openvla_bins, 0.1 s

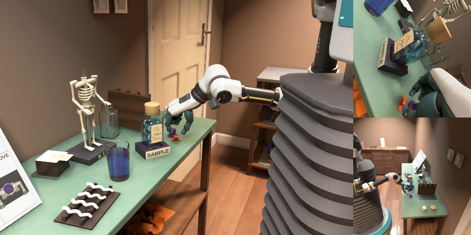R 2 44 1001, -9 81 58, -100 -5 -8, 14, tips 15 26 124, 16 66 125, 6 44 75, -10 41 66, -21 39 60. Base. Camera 427, 2 -94 -34

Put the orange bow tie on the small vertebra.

127 132 130 129 128 129 36 128 128 128 128 128 128 128 128 128 128 128 128 128 128 128 128 128 128
